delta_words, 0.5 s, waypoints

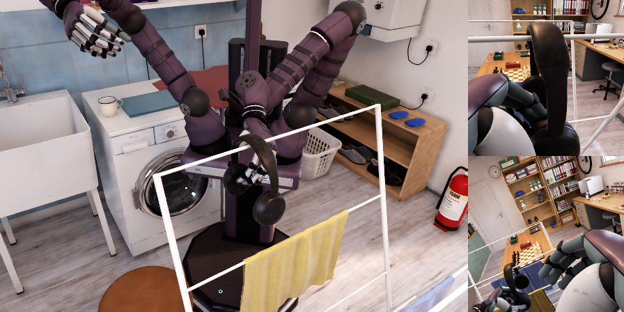R -263 227 858, 86 51 -6, 0 -10 -99, 57, tips 15 6 140, 21 78 140, 4 78 140, -13 79 136, -27 82 121. L 16 495 682, -41 76 -50, -59 20 78, 28, tips 15 -14 140, 20 -57 141, 4 -57 141, -13 -58 136, -27 -54 121. Camera 1667, 1 54 84, 100 -1 0

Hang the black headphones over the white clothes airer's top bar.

R away 1 tipaway 0 open 1t500500500i500500500m500500500r501500500l500499500 L up 1 tipaway 0 open 10t500506500i500494500m500494500r500494500l500494500
